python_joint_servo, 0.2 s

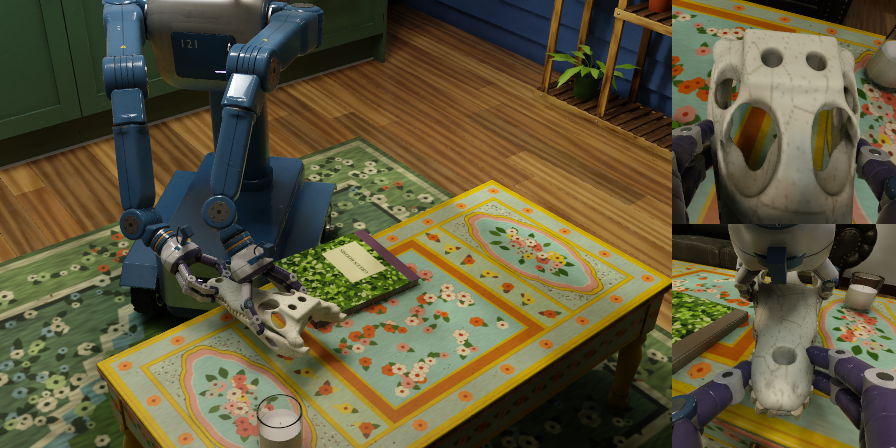R joints 92 -20 62 125 -52 -74, 661 145 69, 43 84 -32, 90 -41 14, 40, tips 0 -31 145, 12 25 146, -12 27 147. L joints 102 -8 59 109 42 35, 736 293 82, 42 60 -68, 85 -52 7, 108, tips 0 63 147, 12 -62 147, -12 -62 147. Torso joints 385. Camera 1998 587 1181, -82 -12 -56, -15 99 1
right.servo_j([1.611, -0.354, 1.081, 2.189, -0.908, -1.283])
right.gripper.move(0.040)
right.move_thumb(0.000, -0.031, 0.145)
right.move_index(0.012, 0.025, 0.146)
right.move_middle(-0.012, 0.027, 0.147)
left.servo_j([1.772, -0.141, 1.027, 1.894, 0.732, 0.617])
left.gripper.move(0.108)
left.move_thumb(0.000, 0.063, 0.147)
left.move_index(0.012, -0.062, 0.147)
left.move_middle(-0.012, -0.062, 0.147)
torso.move(0.385)

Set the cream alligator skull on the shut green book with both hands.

right.servo_j([1.618, -0.346, 1.087, 2.037, -0.978, -1.235])
right.gripper.move(0.026)
right.move_thumb(0.000, -0.002, 0.133)
right.move_index(0.012, 0.000, 0.138)
right.move_middle(-0.012, 0.001, 0.137)
left.servo_j([1.857, -0.148, 1.207, 1.891, 0.774, 0.778])
left.gripper.move(0.093)
left.move_thumb(0.000, 0.030, 0.147)
left.move_index(0.012, -0.037, 0.149)
left.move_middle(-0.012, -0.035, 0.149)
